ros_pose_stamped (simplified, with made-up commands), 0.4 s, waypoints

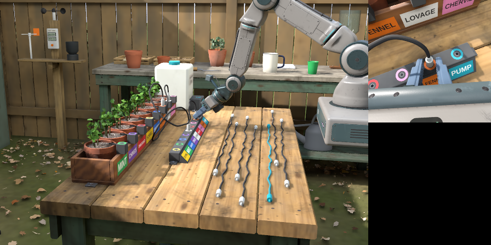R 643 -195 54, 70 -20 -68, -27 -96 1, 23. Base. Camera 325 1576 487, 20 -95 -25, -98 -21 1
pose: {position: {x: 0.6432, y: -0.1952, z: 0.0540}, orientation: {x: 0.909, y: -0.123, z: 0.394, w: 0.056}}
gripper: {position: 0.0228}
base: {forward: 0.0000, left: 0.0000, turn_left: 0.000}

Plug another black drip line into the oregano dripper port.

pose: {position: {x: 0.6040, y: -0.1643, z: 0.1182}, orientation: {x: 0.914, y: -0.139, z: 0.377, w: 0.063}}
base: {forward: 0.0000, left: 0.0000, turn_left: -0.001}
